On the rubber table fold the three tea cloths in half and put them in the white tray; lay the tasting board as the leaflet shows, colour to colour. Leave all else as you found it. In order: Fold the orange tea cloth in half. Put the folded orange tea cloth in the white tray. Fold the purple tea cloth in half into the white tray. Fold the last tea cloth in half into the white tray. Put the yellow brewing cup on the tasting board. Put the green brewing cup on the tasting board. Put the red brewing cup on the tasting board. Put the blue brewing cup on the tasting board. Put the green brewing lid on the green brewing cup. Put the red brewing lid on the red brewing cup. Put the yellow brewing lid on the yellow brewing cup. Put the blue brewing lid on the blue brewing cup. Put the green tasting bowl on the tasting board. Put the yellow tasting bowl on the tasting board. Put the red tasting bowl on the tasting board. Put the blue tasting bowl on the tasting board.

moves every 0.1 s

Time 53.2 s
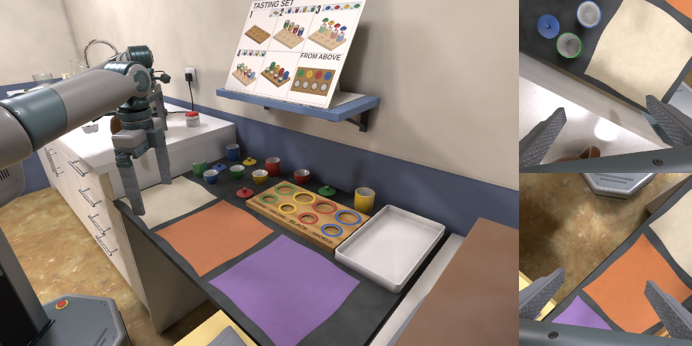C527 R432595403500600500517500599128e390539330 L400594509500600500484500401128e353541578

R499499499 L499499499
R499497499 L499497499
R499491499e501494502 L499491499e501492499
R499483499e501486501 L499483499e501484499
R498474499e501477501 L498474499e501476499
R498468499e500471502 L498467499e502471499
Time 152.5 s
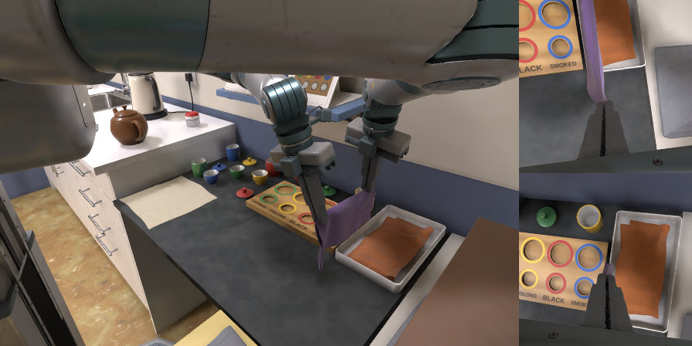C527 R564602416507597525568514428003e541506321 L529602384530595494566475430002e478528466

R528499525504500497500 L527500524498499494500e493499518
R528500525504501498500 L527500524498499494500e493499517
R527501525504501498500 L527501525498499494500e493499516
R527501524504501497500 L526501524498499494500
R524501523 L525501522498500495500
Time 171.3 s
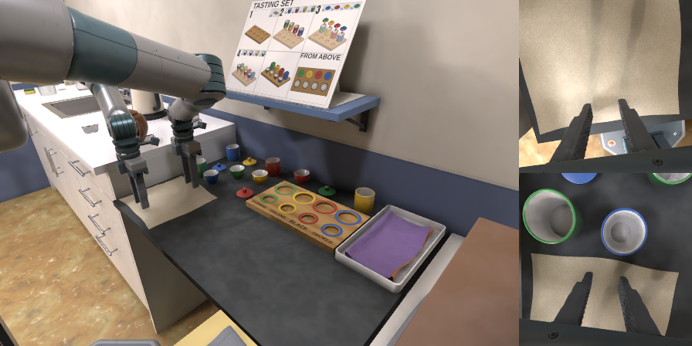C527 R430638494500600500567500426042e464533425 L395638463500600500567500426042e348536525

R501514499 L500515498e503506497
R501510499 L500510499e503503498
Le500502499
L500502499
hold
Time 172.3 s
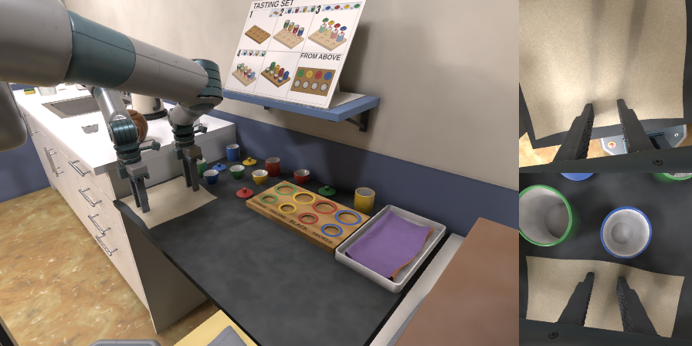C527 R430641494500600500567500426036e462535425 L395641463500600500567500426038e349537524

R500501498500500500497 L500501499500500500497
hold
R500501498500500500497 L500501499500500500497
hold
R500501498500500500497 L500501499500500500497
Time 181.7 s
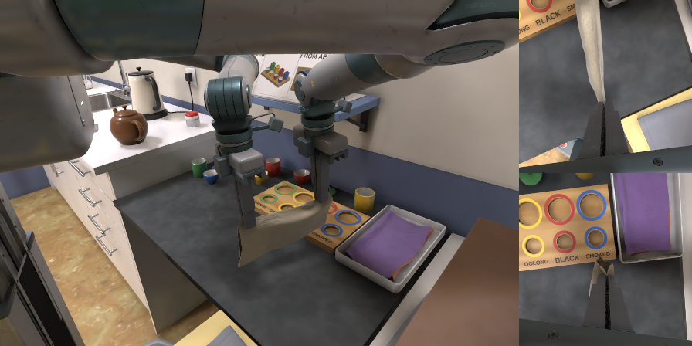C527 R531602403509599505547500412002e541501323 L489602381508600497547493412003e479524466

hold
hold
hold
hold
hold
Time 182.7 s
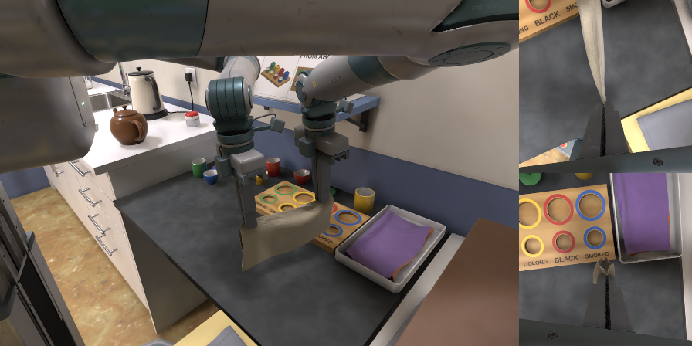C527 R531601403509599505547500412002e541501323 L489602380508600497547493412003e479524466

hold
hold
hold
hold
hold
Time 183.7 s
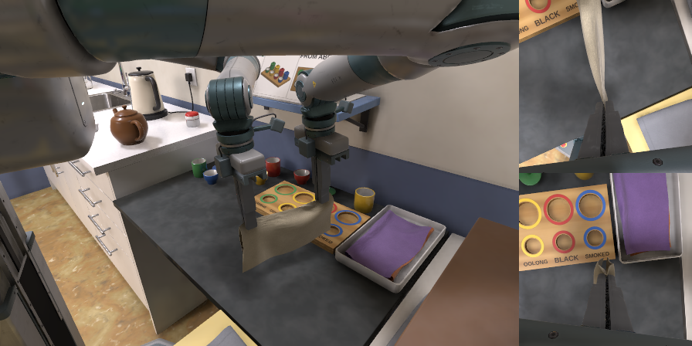C527 R531601403509599505547500412002e541501323 L489602380508600497547493412003e479524466

hold
hold
hold
hold
hold
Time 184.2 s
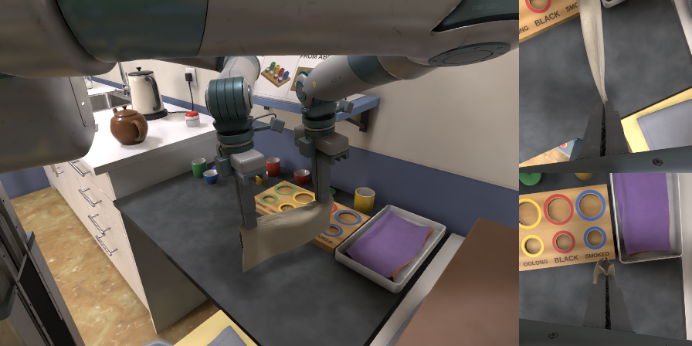C527 R531601403509599505547500412002e541501323 L489602380508600497547493412003e479524466

hold
hold
hold
hold
hold
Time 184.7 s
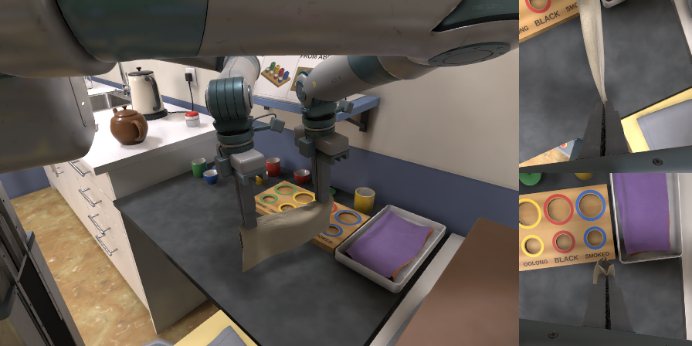C527 R531601403509599505547500412002e541501323 L489602380508600497547493412003e479524466

hold
hold
R504499501 L504499500499499499500
R510498501501499499500 L511498499499498498500
R519498503502497499500 L521498498498497497500
R527498504503496498500 L529497497497496496500
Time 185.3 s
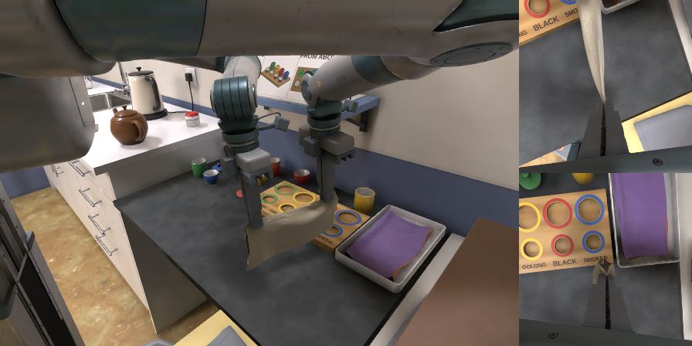C527 R535601403509599506548501413002e541501322 L494601380510599496549491413003e479524466

R534497505504495497500 L536497496496495495500
R538497505505495497500 L541497496496495494500
R540497505505495496500 L543498497496494493500
R541497505505494496500e500501494 L544498497496494493500e500499501
R541497506505494496500 L544498497495494493500
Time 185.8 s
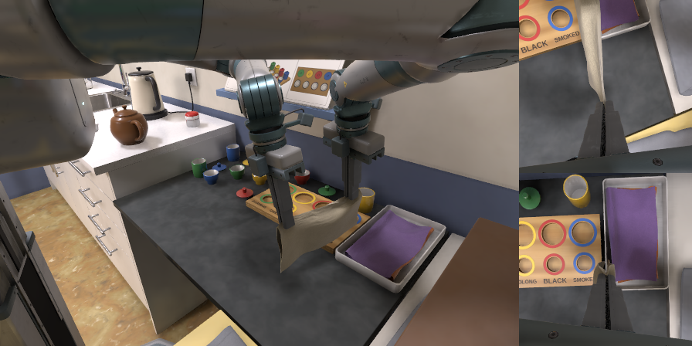C527 R551601405512598513555504417002e541501318 L511601379518598492554483418003e479525466

R542497507505494497500 L545497498495494493500
R541498507505495497500 L545498498495494493500
R542499507505495496500 L545498499495494493500
R542499507504496496500 L545499500496495493500e501503496
R543498508504497496500 L545498501496495493500e501502496
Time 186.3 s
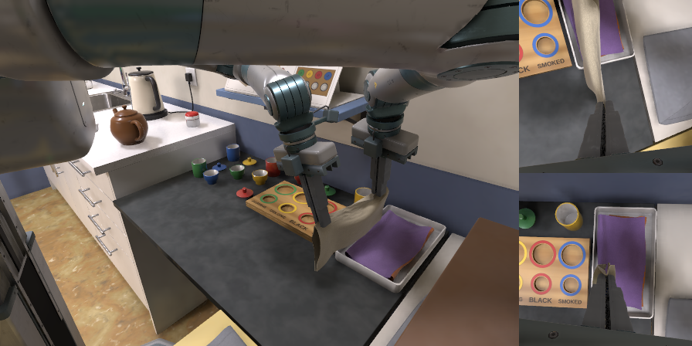C527 R568601408514597520561507421002e541503317 L530601379528595488559473424003e480525465

R543498510503497496500 L546498503496495493500e501502496
R543499511503497495500 L546499504495496493500e500504497
R543500510503497495500 L546500505495496492500e500506496
R542500510503498495500 L545500505495496492500e500508494
R542500508503498496500 L545500503496496492500e501507491
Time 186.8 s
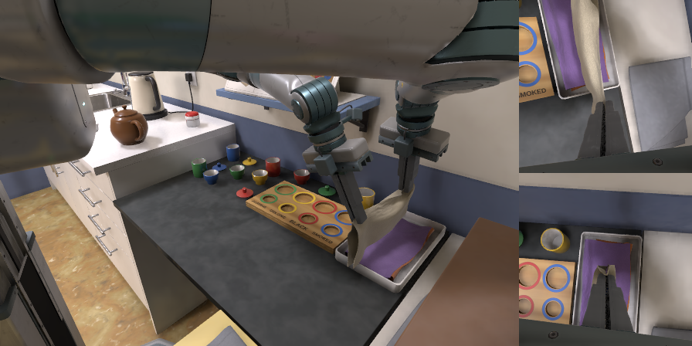C527 R586601411517596524564507424002e541506321 L549601381538591485560463429003e480526463

R540501506503498496500 L544501501496496492500e502507488
R539502502503497495500 L542501497496496492500
R537502498503498495500 L540502495495496493500
R534504494503498495500 L537503491495497493500
R531505492502498494500 L533505488495498494500
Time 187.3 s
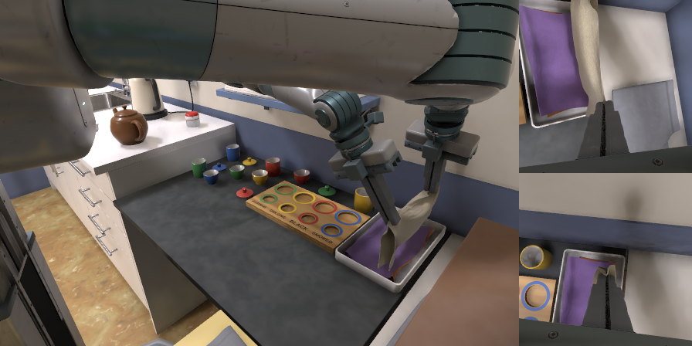C527 R601602411521594528567507426002e540511326 L566602379547587482560454434003e481529458

R527506491 L528506488495498495500
R522506491501499495500 L522506488495499495500
R516506492 L516506490
R511504494501500497500 L511504492497500497500
hold
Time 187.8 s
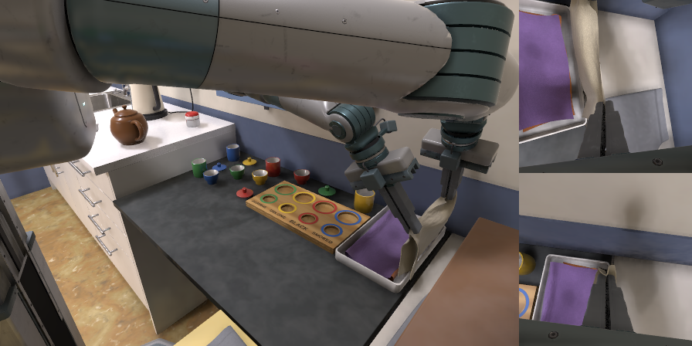C527 R609605408525592529568504427002e539515326 L575605376551583478558448438003e482533451

R502500499500500498500 L501500497
hold
hold
hold
hold
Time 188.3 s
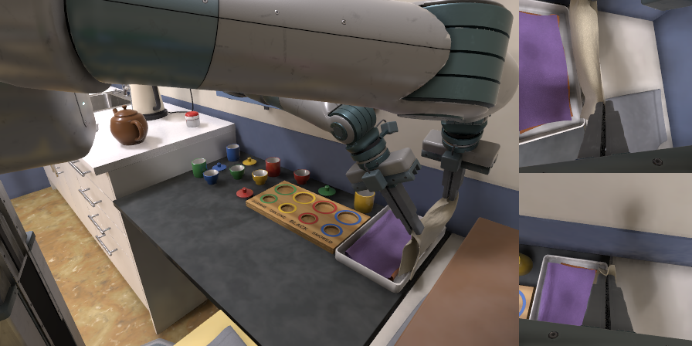C527 R610605408526592529569503427002e539515326 L575605375552583478558447438003e482534450

R498498500
hold
R497500501 L497501499
R497503502500500500500 L496503500500500500500
R495507504 L494507502
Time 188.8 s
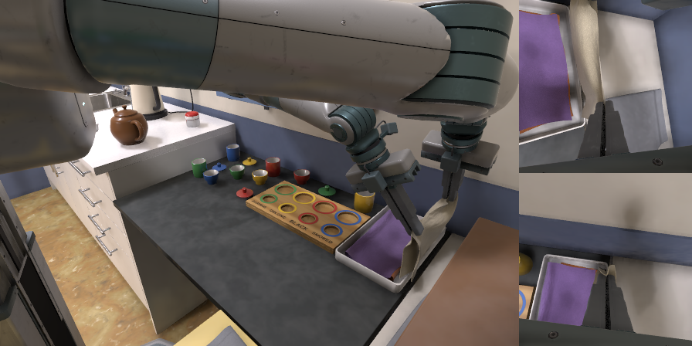C527 R610606408526592529569503427002e539515326 L575606375552583478558447438003e482534450

R493510506500500501500 L492510505501500501500e499503500
R491512509 L490512507e498504503
R489513511499500501500 L489513509501500501500e497504505
R487512513 L487512511501500501500
R486510515 L485511513501500502500
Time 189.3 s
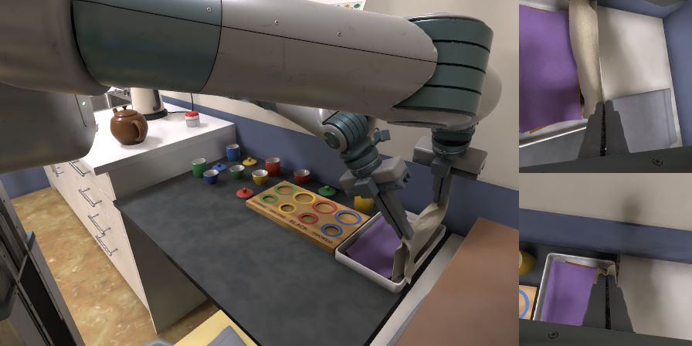C527 R607611411525593528569504427002e539518330 L573610378551583479559449438003e480536452

R485509515499500500500 L483510514502501502500
R484509516499500501500 L483509515502501502500
R484509516 L483510514502500502500
R484510515 L484511514502500502500
R485511514 L484512513
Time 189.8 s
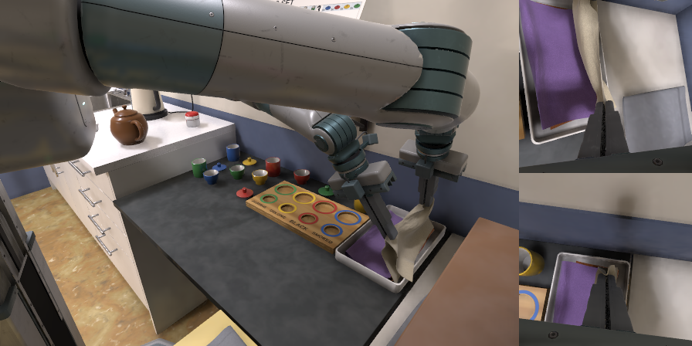C527 R601615417524593527568504427002e538520335 L567615385549585482560452436003e478538458

R485512515499500500500 L485512513501500502500
R486513514499500501500 L485513512501500502500
R487513513 L486513513502500502500e496504507
R487514513 L486515512502500502500e496504506
R487515512500500500500 L487515511
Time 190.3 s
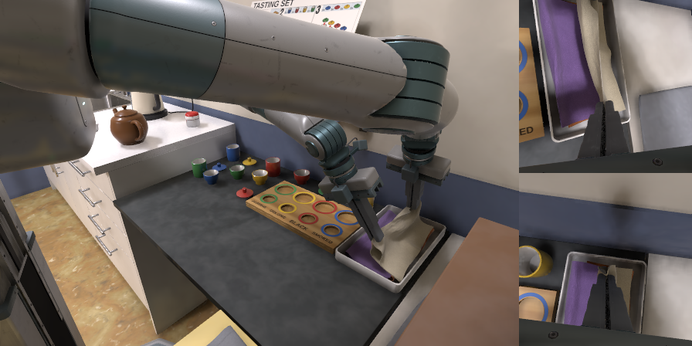C527 R596621422522594526568504427002e536523340 L562621390547587484561455435003e476540462

R488516511499500500500 L488516510501500502500
R489516511 L488517510501500502500
R489517511499500501500 L488517510502500502500
R489517510 L488518509
R490516509499500501500 L489517508
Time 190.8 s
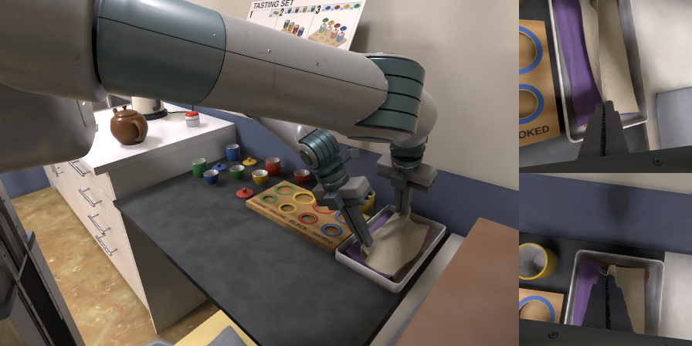C527 R592629426521595524568504427002e533528346 L558628394545588486562458434003e473543464

R491515508 L490516508501501501500
R491513508 L491513507
R492511507 L492511506501500501500
R494507505500500500500 L493508505e499502501
R495505504 L494505504
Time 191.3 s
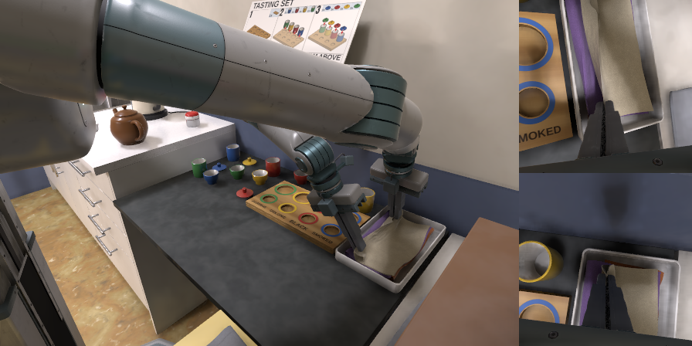C527 R590633429520595524568503427002e530532351 L555633396544589487562459433003e471546465

L496503502
R497501501 L497501501
hold
hold
hold
R498494500501500500500 L497493500500501501500
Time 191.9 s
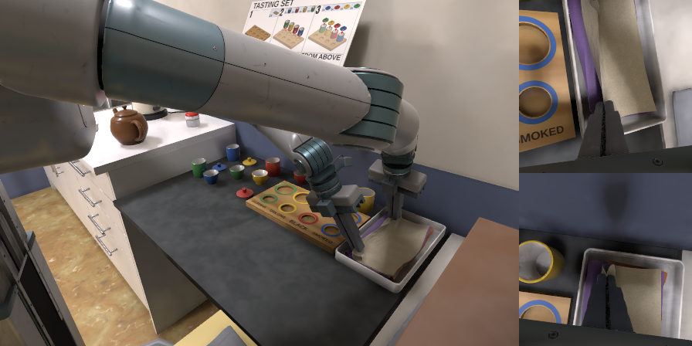C527 R589635430520595524568504427002e530533352 L555634397544589487563459434003e471546465

R498489501 L497488500
R497481501502500502500 L496479501501501501500
R496476502503500503500 L494474502501501502500
R496472503504501503500 L493470503502501502500
R495470504505501503500 L492469505502501503500e506478509
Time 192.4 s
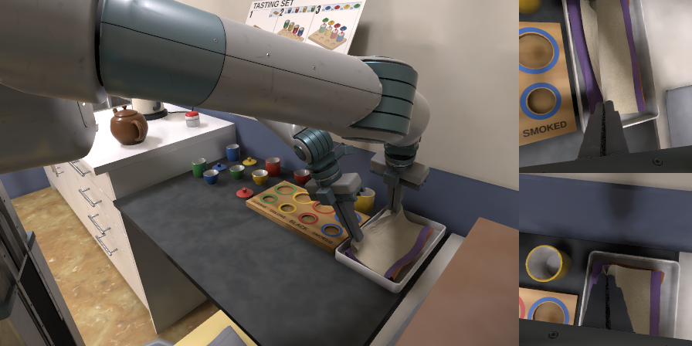C527 R588627430517595526568508427002e532529348 L554626398542590488562462432003e472542468

R495470504505501503500 L492469506502502502500e506476510
R495470505505501503500 L491471507502503503500e504478511
R494471505505502504500 L490471508502504502500e502480513
R493471506505504505500 L489472509502505502500e501480514
R492471507505505505500 L487473511502505502500
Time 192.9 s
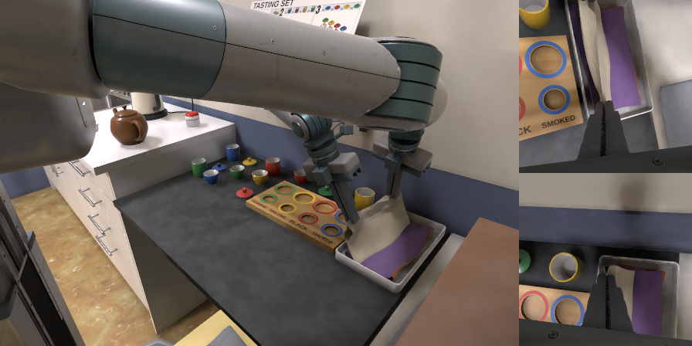C527 R586616432513594532565516426002e535523343 L550615401539591489560465428003e473533473

R492471507505505506500 L486473513502505502500
R490472508506505506500e504488496 L484474515502506502500
R490472509506506506500e504488498 L484475516502506502500
R490473509505506505500e503490498 L484478517502505502500
R491477508505505505500e502494498 L485481515502505502500
